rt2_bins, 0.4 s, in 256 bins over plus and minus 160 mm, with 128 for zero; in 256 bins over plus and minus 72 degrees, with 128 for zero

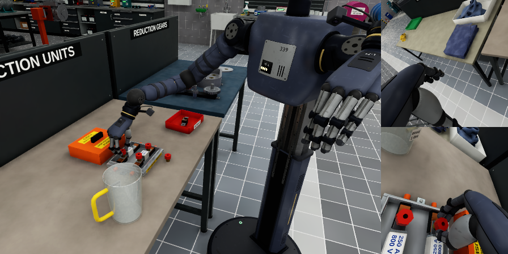R 568 -328 61, 0 0 -100, 96 28 0, 19, tips 13 29 124, 24 62 126, 7 63 125, -10 42 56, -22 41 51. L 439 370 446, 0 0 -100, -100 0 0, 96, tips 15 12 123, 21 -106 124, 4 -106 125, -13 -107 122, -28 -104 102. Base. Camera 864 549 659, -51 -71 -48, -82 58 2

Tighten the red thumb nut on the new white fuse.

0 128 128 128 128 128 139 245 129 129 127 128 128 128 128 128 128 127 129 128 128 128 128 128 128 128 128 128 128 0 128 128 128 128 128 128 128 128 128 128 128 128 128 128 128 128 128 128
